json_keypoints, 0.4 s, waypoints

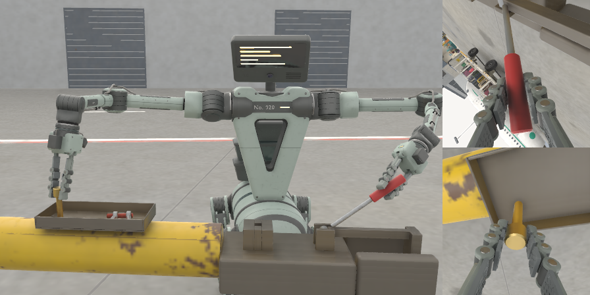R 521 -640 687, 22 -13 -97, 50 87 0, 27. L 586 245 710, 58 -67 -46, 6 61 -79, 23. Camera 1684 -221 1040, -98 2 -19, 2 100 0
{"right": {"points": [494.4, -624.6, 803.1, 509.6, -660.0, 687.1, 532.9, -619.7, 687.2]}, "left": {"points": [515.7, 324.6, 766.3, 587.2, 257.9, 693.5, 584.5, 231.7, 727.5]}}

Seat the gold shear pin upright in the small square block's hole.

{"right": {"points": [494.4, -622.6, 819.1, 516.2, -646.6, 703.1, 526.3, -629.1, 703.2]}, "left": {"points": [515.8, 328.1, 764.0, 586.4, 254.6, 699.8, 585.2, 242.2, 715.9]}}
